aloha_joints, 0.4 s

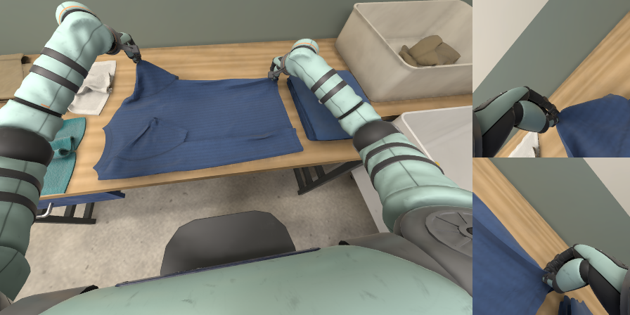R joints 55 43 -30 80 52 -74 56, 686 -253 850, 16 1 -99, 99 -1 16, 0, tips 14 38 102, 19 48 105, 6 46 105. L joints 69 42 -33 71 59 -75 52, 730 239 927, 19 0 -98, -98 1 -19, 0, tips 13 -42 102, 19 -49 106, 5 -41 102. Torso joints 194. Base. Head -9 54. Camera 160 -11 1290, 41 -9 -91, -15 -99 3
[1.199, 0.735, -0.578, 1.232, 1.024, -1.317, 0.916, 0.00, 0.013, -0.042, 0.102, 0.019, -0.049, 0.106, 0.005, -0.041, 0.102, 0.964, 0.745, -0.525, 1.403, 0.912, -1.287, 0.976, 0.00, 0.014, 0.038, 0.102, 0.019, 0.048, 0.105, 0.006, 0.046, 0.105, 0.194, 0.000, 0.000, 0.000, -0.150, 0.951]

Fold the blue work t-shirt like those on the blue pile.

[1.205, 0.727, -0.579, 1.206, 1.012, -1.289, 0.898, 0.00, 0.019, -0.072, 0.081, 0.016, -0.022, 0.091, 0.004, -0.035, 0.099, 0.976, 0.739, -0.527, 1.380, 0.914, -1.279, 0.962, 0.00, 0.018, 0.070, 0.081, 0.016, 0.022, 0.091, 0.004, 0.035, 0.099, 0.194, 0.000, 0.000, 0.000, -0.151, 0.950]
